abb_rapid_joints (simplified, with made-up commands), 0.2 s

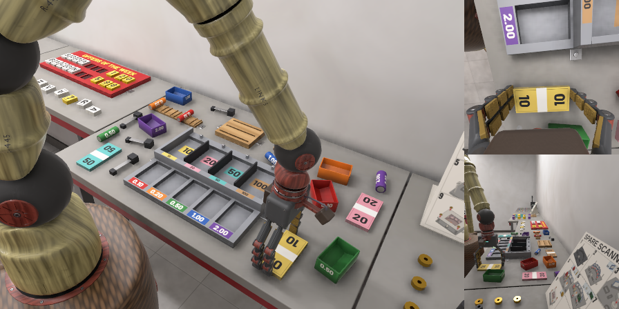R joints 20 4 37 107 0 31 -132, 454 -149 3, 0 0 -100, 93 37 0, 119. Torso joints 187. Base. Camera 93 -507 630, 43 68 -60, 86 -51 4
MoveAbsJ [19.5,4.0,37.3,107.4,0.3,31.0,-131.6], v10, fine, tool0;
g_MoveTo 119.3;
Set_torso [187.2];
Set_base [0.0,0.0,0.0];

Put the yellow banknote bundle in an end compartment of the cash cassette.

MoveAbsJ [19.5,2.8,36.4,107.8,0.2,32.7,-131.5], v80, fine, tool0;
g_MoveTo 113.0;
Set_base [0.2,0.1,0.0];
